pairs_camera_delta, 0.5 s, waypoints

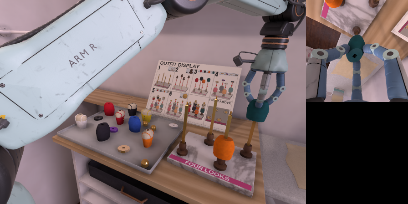R 322 -4 518, -4 94 34, 51 -27 82, 32, tips 0 -25 146, 20 10 146, -21 11 146. Base. Camera 385, 3 -93 -36

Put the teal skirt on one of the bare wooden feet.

position x=-2 y=+77 z=+30 rotation rx=+0.1 ry=+0.0 rz=-0.1 grip=-15 thumb thumb_x=+0 thumb_y=+11 thumb_z=-5 index index_x=-11 index_y=-9 index_z=-6 middle middle_x=+11 middle_y=-8 middle_z=-6 | base forward=+0 left=+0 turn_left=+0.0
